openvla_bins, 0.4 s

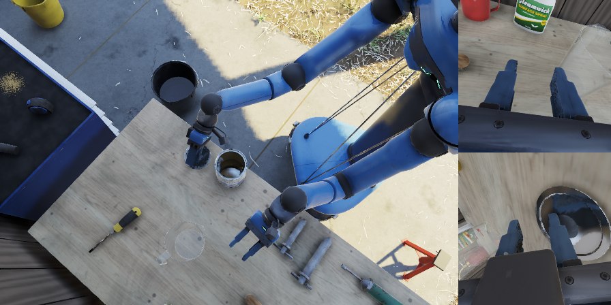R -130 24 1245, -33 81 48, 33 -37 87, 36. L 32 290 1040, -69 70 21, -69 -71 11, 44. Camera 1222, 0 -31 -95

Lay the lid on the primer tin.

134 121 130 128 128 128 98 128 128 128 128 128 128 119
